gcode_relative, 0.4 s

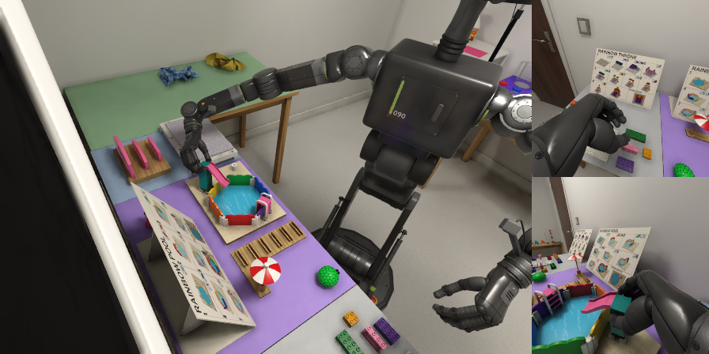R 396 -535 121, 9 71 -70, 94 17 29, 29, tips 15 23 124, 21 67 125, 4 67 125, -13 65 121, -27 64 109. L 488 241 264, 16 -62 -77, -97 -26 0, 18, tips 15 -30 125, 21 -63 125, 4 -63 126, -12 -63 122, -27 -65 109. Base. Camera 965 69 884, -61 -38 -70, -58 81 8

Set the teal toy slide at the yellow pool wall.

T1 G91 G1 X-0.4 Y-0.7 Z-4.9 A-1.4 B1.3 C0.2 S14.4
T2 G91 G1 X0.4 Y0.0 Z-0.2 A0.0 B0.0 C0.0 S17.2
